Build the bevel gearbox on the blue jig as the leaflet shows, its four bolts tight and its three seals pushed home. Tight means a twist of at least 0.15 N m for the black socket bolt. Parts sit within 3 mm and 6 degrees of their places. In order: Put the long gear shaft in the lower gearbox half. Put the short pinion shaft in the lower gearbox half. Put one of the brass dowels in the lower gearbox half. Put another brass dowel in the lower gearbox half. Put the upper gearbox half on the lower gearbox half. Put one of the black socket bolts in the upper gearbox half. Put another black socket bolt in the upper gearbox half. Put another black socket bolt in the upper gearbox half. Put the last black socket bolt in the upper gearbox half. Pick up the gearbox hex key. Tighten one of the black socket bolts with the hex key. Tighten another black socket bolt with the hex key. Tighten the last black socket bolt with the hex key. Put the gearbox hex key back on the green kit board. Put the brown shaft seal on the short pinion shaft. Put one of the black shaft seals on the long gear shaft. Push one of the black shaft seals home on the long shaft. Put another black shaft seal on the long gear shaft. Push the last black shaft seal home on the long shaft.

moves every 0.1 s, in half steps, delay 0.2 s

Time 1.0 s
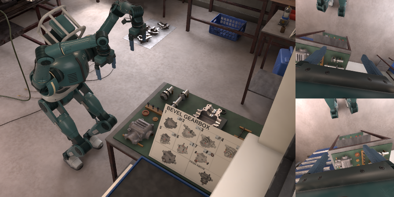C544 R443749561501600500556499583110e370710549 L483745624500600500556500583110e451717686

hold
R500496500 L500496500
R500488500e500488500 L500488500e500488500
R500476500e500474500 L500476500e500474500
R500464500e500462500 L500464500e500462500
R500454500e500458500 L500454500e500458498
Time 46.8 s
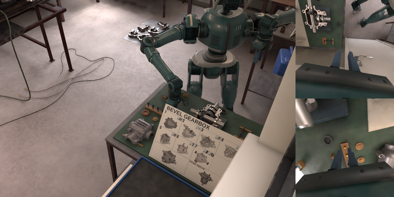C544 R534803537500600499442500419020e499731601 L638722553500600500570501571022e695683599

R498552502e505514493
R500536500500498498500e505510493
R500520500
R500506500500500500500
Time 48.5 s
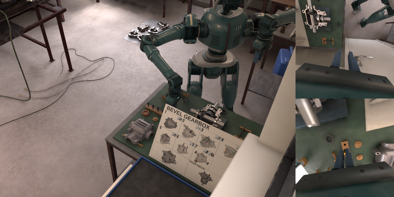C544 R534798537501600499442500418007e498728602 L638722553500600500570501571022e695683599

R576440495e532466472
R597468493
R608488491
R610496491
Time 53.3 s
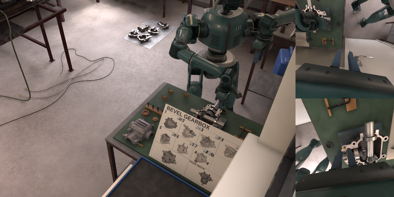C544 R598784532500600501442500418020e539721577 L638722553500600500570501571022e695683599

R397490514
R397498514
R397500514500500500500
R395500514e429502549
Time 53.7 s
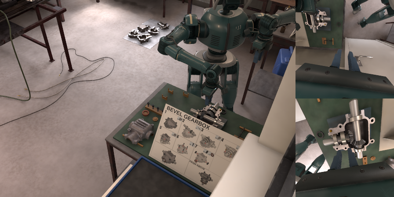C544 R578780535500600501442501418021e523719583 L638722553500600500570501571022e695683599

R397500514e435500552
R397502514
R398504513
R400514513500500500500
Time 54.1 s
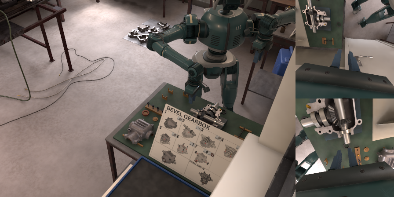C544 R556780538501600500442500418021e508720593 L638722553500600500570501571022e695683599

R404530514
R416554512
R435572508
R458588504500500500500
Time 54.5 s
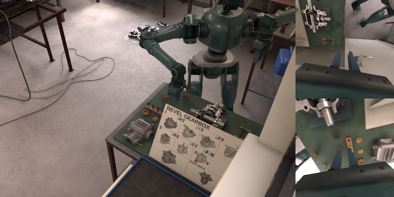C544 R535785541501600500442500419021e497723604 L638722553500600500570501571022e695683599

R477592504e498522500
R489562502e500512498
R498520500
hold
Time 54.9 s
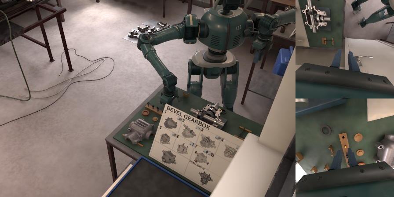C544 R527803542501600500442501418021e494729607 L638722553500600500570501571022e695683599

hold
R498522500
R498546500
R498550500
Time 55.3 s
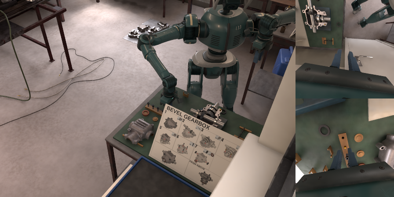C544 R527804542501600500442500418021e494730607 L638722553500600500570501571022e695682599

R500536498
R500518498
hold
hold
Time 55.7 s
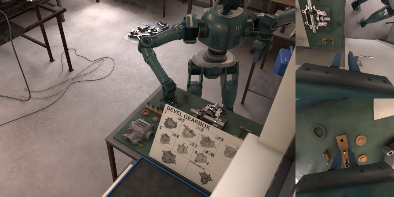C544 R527813542501600500442500418021e495733605 L638722553500600500570501571022e695682599

R500500500500500500480
hold
hold
hold
hold
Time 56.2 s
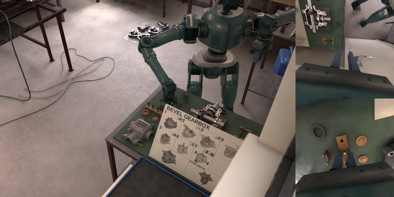C544 R527813542501600500442500418011e495733605 L638722553500600500570501571022e695682599

hold
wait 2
R500452500
R500406502
R502382502
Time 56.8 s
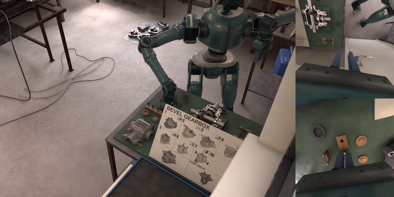C544 R527813542500600500442500418007e495733605 L638722553500600500570501571022e695682599

R508388502
R529398500e507462497
R557412501e518460483
R586442500
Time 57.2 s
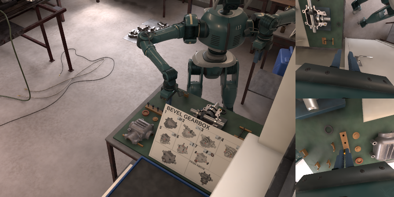C544 R528789542501600500442500419007e493727609 L638722553500600500570501571022e695682599

R604472500
R614492500
R616500502
R616500502
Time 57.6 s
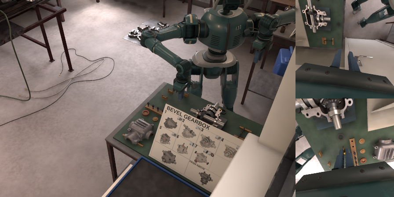C544 R546778542500600500442500418007e499721602 L638722553500600500570501571022e695683599

R616502502e563486447
R612512502e567488450
R604522500
R571542500
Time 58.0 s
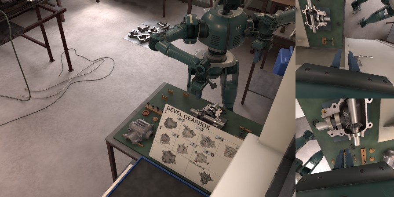C544 R571779542500600500442501418007e511718591 L638722553500600500570501571022e695683599

R537550499
R512538500
hold
hold
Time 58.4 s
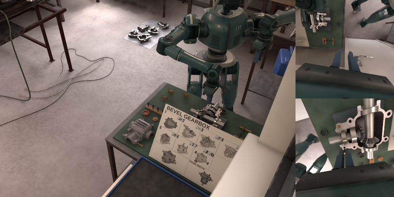C544 R584787543501600500442501419007e522720584 L638722553500600500570500571022e695682599

hold
R498500500
R500504500
R500510500
R500512500502500500500
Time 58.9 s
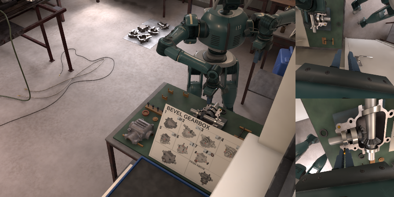C544 R584788543501600500442501419007e522721583 L638722553500600500570501571022e695682599

R500512500
R502510500
R500512500
R500510500
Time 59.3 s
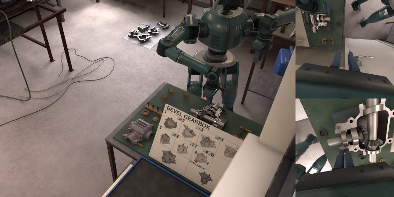C544 R584790543501600501442501419007e522722583 L638722553500600500570501571022e695682599

R500510500
R500510500
R500510500
R500508500
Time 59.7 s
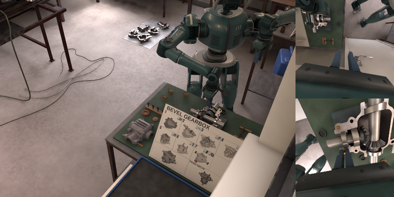C544 R584792543501600501442501419007e522723583 L638722553500600500570501571022e695682599

hold
hold
R500500500
hold
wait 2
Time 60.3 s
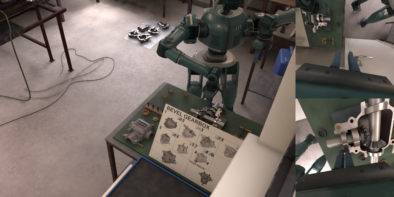C544 R584793543501600501442501419007e522723583 L638722553500600500570501571022e695682599

hold
hold
R500500500500500500510
R500500500500500500509
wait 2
